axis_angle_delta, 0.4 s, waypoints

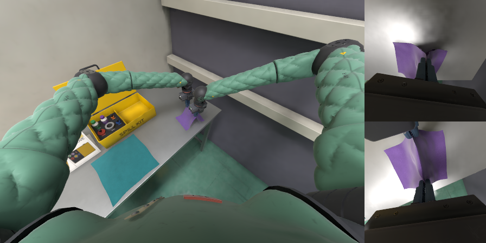R 700 -156 90, 11 5 -99, 42 -91 0, 3. L 799 -109 90, -11 -5 -99, 42 -91 0, 2. Base. Head -5 52. Camera 143 -10 751, 61 -5 -79, -9 -100 0

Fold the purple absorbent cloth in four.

right position: 2.2 -4.7 8.4; rotation: -0.38 0.20 0.90 0.6; gripper: 0.0
left position: 2.3 -4.7 8.3; rotation: 0.16 0.25 0.96 0.4; gripper: 0.0
base: 0.0 0.0 0.0
